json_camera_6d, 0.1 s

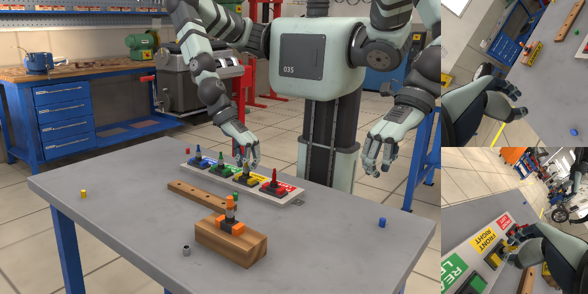R 63 45 906, 1 94 34, 78 21 -59, 19, tips 13 23 105, 20 55 106, 5 55 106, -8 34 55. L 289 38 655, 1 94 34, 84 -19 51, 22, tips 12 -22 105, 20 -56 105, 5 -56 105, -9 -34 55. Base. Camera 411, 0 -94 -34
{"right": {"position": [0.063, 0.045, 0.906], "rotation": [0.628, -0.272, 0.730, 0.779, 0.211, -0.591], "gripper": 0.019, "thumb": [0.013, 0.023, 0.105], "index": [0.020, 0.055, 0.106], "middle": [0.005, 0.055, 0.106], "ring": [-0.008, 0.034, 0.055]}, "left": {"position": [0.289, 0.038, 0.655], "rotation": [-0.542, -0.286, 0.790, 0.840, -0.192, 0.507], "gripper": 0.022, "thumb": [0.012, -0.022, 0.105], "index": [0.020, -0.056, 0.105], "middle": [0.005, -0.056, 0.105], "ring": [-0.009, -0.034, 0.055]}, "base": [0.000, 0.000, 0.000]}

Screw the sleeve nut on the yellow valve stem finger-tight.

{"right": {"position": [0.063, 0.045, 0.905], "rotation": [0.214, -0.338, 0.916, 0.977, 0.071, -0.202], "gripper": 0.019, "thumb": [0.013, 0.023, 0.105], "index": [0.020, 0.055, 0.106], "middle": [0.005, 0.055, 0.106], "ring": [-0.008, 0.034, 0.055]}, "left": {"position": [0.289, 0.039, 0.654], "rotation": [-0.542, -0.285, 0.790, 0.840, -0.192, 0.507], "gripper": 0.021, "thumb": [0.013, -0.022, 0.105], "index": [0.020, -0.056, 0.105], "middle": [0.005, -0.055, 0.105], "ring": [-0.009, -0.034, 0.055]}, "base": [0.000, 0.000, 0.000]}
